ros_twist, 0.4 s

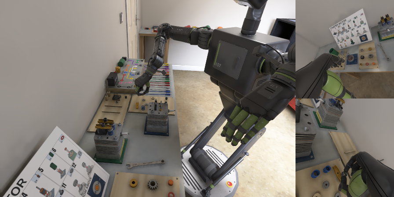R 424 -274 78, 4 1 -100, 99 14 4, 4, tips 18 33 107, 18 59 108, 7 45 63, -10 43 56, -22 42 51. L 405 343 339, 0 0 -100, -100 0 0, 96, tips 15 12 123, 21 -106 124, 4 -106 125, -13 -107 122, -28 -104 102. Base. Camera 780 530 652, -36 -74 -56, -90 43 2

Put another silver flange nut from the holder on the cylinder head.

right_twist: {linear: {x: 0.004, y: 0.186, z: 0.096}, angular: {x: -0.02, y: 0.05, z: -0.01}}
right_gripper: {position: 0.000}
right_thumb: {thumb_x: 0.000, thumb_y: 0.000, thumb_z: 0.000}
right_index: {index_x: 0.000, index_y: 0.000, index_z: 0.000}
right_middle: {middle_x: 0.000, middle_y: 0.000, middle_z: 0.000}
right_ring: {ring_x: 0.000, ring_y: 0.000, ring_z: 0.000}
right_little: {little_x: 0.000, little_y: 0.000, little_z: 0.000}
left_twist: {linear: {x: 0.001, y: 0.001, z: -0.001}, angular: {x: 0.00, y: 0.00, z: 0.00}}
left_gripper: {position: 0.096}
left_thumb: {thumb_x: 0.000, thumb_y: 0.000, thumb_z: 0.000}
left_index: {index_x: 0.000, index_y: 0.000, index_z: 0.000}
left_middle: {middle_x: 0.000, middle_y: 0.000, middle_z: 0.000}
left_ring: {ring_x: 0.000, ring_y: 0.000, ring_z: 0.000}
left_little: {little_x: 0.000, little_y: 0.000, little_z: 0.000}
cmd_vel: {linear: {x: 0.000, y: 0.000}, angular: {z: 0.000}}
